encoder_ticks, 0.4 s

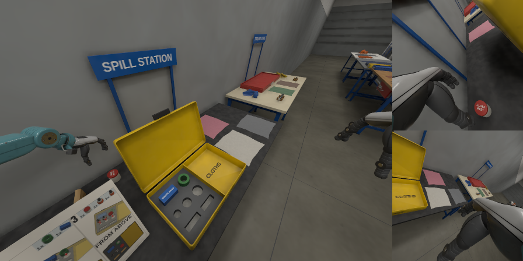R joints 65 71 -28 127 -104 99 -136, 400 -334 469, 0 0 -100, 100 0 0, 96, tips 15 -12 123, 21 106 124, 4 106 125. L joints 52 85 -65 86 88 -37 0, 453 549 234, 0 -1 -100, -100 1 0, 80, tips 15 1 124, 21 -94 125, 4 -95 125. Torso joints 449. Base. Camera 115 15 701, 79 14 -60, 17 -99 0
2789,2855,1731,3488,861,3180,501,96,15,-12,123,21,106,124,4,106,125,2635,3019,1307,3029,3053,1627,2048,80,15,1,124,21,-94,125,4,-95,125,449,0,0,2048

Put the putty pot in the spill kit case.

2788,2856,1732,3489,861,3179,501,96,15,-12,123,21,106,124,4,106,125,2570,2891,1293,2850,3095,1716,1939,80,15,0,124,21,-95,125,4,-95,125,449,0,0,2048
